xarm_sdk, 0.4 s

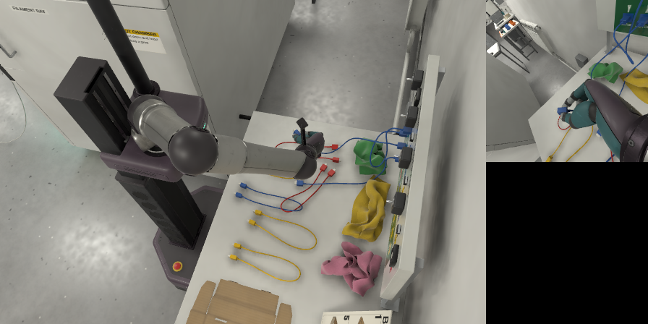R 438 166 203, -66 51 -56, 73 60 -32, 0, tips 11 35 125, 17 55 126, 7 45 63, -10 43 56, -22 42 51. Base. Camera 635 -531 1276, -27 45 -85, 94 30 -14
arm.set_servo_cartesian([437.8, 166.2, 203.1, -150.3, -50.1, 105.7])
arm.set_gripper_position(0)
arm.move_thumb(11.5, 35.0, 124.8)
arm.move_index(16.7, 54.9, 126.2)
arm.move_middle(6.6, 45.0, 62.6)
arm.move_ring(-10.4, 42.7, 55.6)
arm.move_little(-22.2, 42.2, 50.7)
base.move(0.0, 0.0, 0.0)

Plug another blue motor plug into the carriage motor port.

arm.set_servo_cartesian([461.2, 208.5, 261.3, -122.6, -45.0, 62.2])
arm.move_thumb(17.7, 61.8, 114.5)
arm.move_index(21.0, 29.3, 114.3)
arm.move_middle(6.6, 45.0, 62.5)
arm.move_ring(-10.7, 42.9, 55.5)
arm.move_little(-21.7, 42.2, 50.5)
